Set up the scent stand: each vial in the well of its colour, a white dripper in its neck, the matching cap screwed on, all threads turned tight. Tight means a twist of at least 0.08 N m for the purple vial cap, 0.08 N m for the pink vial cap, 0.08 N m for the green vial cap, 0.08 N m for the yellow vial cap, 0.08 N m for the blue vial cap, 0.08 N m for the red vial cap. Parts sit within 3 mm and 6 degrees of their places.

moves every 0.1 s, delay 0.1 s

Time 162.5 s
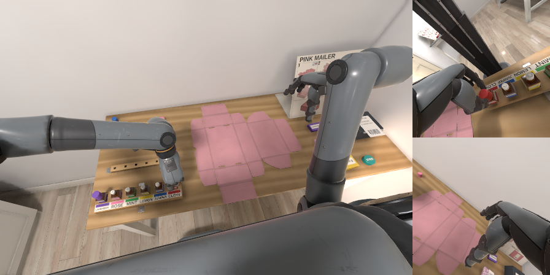C556 R571594349501600500478500597096t517487622i529606623m506607625r482607621e571615271 L468653307498600508465492593010t516472623i525437625m506455563r486458556e400556288

L500500500501527500500t506472490i498528487
L500500499501526500500
L500500499500524500500e512497508
L500500499500522499500
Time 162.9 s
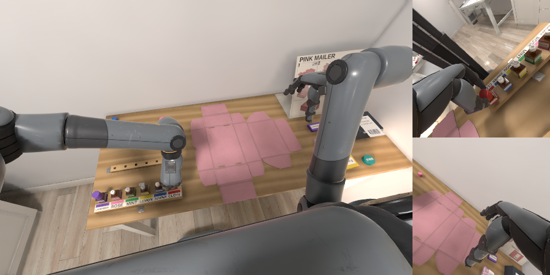C556 R571594350501600500478500597096t517487622i529606623m506607625r482607621e571615271 L468653306501600509503491600010t518472623i525437625m506455563r486458556e405557292

L500500500500522500500
L499500500501522500500
L500500500501522500500
L500500500500517500500t502472489
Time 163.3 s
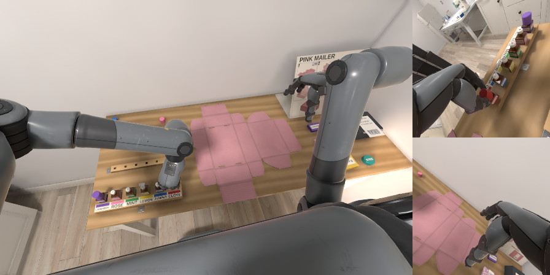C556 R571594350501600500478500597096t517487622i529606623m506607625r482607621e571615271 L468654306505600508534491594010t520472623i525437625m506455563r486458556e410556294

L500500500500512500500
L500500500500500500500t500472489
hold
hold
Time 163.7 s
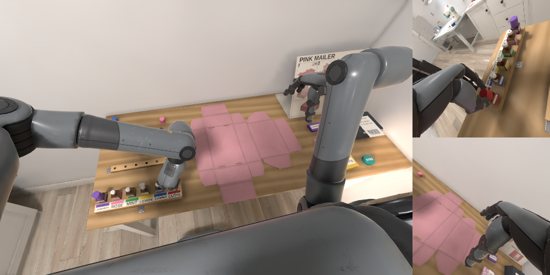C556 R571594349501600500478500597096t517487622i529606623m506607625r482607621e571615271 L468654306506600507543492590010t520472623i525437625m506455563r486458556e411556295

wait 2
Lt500474491i498527489
Lt500487497i499513496
Lt500501500i500501500
Li500499500
L500499501500500500500t500501500i500499500
L499491501500498500500t500501500i500498500
L496483503500494500500t500503500i500498500
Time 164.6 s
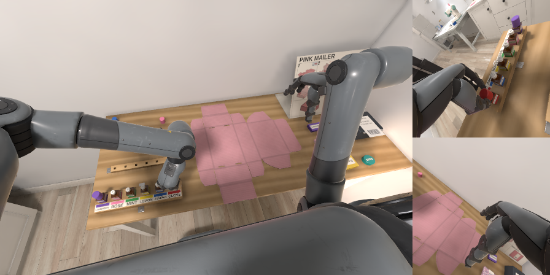C556 R571594350501600500478500597096t517487622i529606623m506607625r482607621e571615271 L468653306506600507542492590013t519474624i525434626m506455563r486458556e411556295

L486484509500482500500t499507500i501493499m500501505r500501504
L476490516500468500500t498505500m500502507r500501505
L472495518500461500500i500496500m500502508r500500506e472493482
L474498518500460500500i500499500m500500506r500501506e475494482
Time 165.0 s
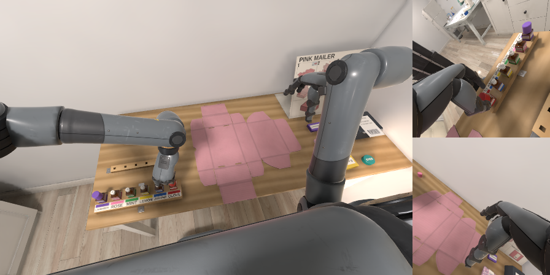C556 R571594350500600500478500597096t517487622i529606623m506607625r482607621e571615271 L462647310503600508517491598020t519479624i526429625m506456567r487459559e403553291

L477498517500459500500t499500500m500499505r500501505e477497481
L479499515500459500500e478498480
L480499514500459500500e479496480
L480500513500460500500r500500501e480496479
